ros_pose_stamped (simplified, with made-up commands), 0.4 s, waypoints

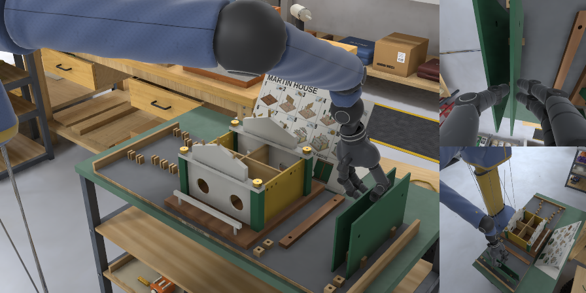R 805 -706 177, 26 -15 -95, -4 99 -16, 13, tips 0 -18 177, 15 17 178, -15 17 178. Base. Camera -241 -1313 968, 58 65 -49, 73 -68 -3
pose: {position: {x: 0.8049, y: -0.7055, z: 0.1770}, orientation: {x: -0.029, y: 0.988, z: -0.078, w: 0.131}}
gripper: {position: 0.0128}
thumb: {thumb_x: 0.0000, thumb_y: -0.0184, thumb_z: 0.1765}
index: {index_x: 0.0152, index_y: 0.0168, index_z: 0.1780}
middle: {middle_x: -0.0152, middle_y: 0.0170, middle_z: 0.1780}
base: {forward: 0.0000, left: 0.0000, turn_left: 0.000}

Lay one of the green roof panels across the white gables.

pose: {position: {x: 0.8047, y: -0.7056, z: 0.1769}, orientation: {x: -0.029, y: 0.988, z: -0.078, w: 0.131}}
gripper: {position: 0.0009}
thumb: {thumb_x: 0.0000, thumb_y: -0.0145, thumb_z: 0.1757}
index: {index_x: 0.0152, index_y: 0.0118, index_z: 0.1780}
middle: {middle_x: -0.0152, middle_y: 0.0120, middle_z: 0.1780}
